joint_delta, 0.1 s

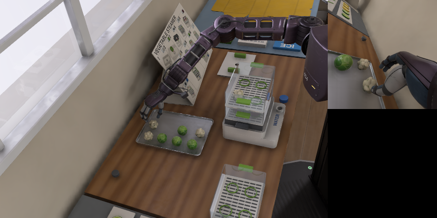R joints 94 27 -118 65 67 -16 44, 706 -103 66, 29 11 -95, 88 36 31, 45, tips 12 11 105, 20 68 105, 5 68 105, -8 34 55, -18 33 50. Torso joints 635. Base. Camera 672 945 1057, -1 -74 -67, -98 13 -13

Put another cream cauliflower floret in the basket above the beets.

R490488474473574541427501t500500500i500500500m500500500r500500500l500500500 B500500500
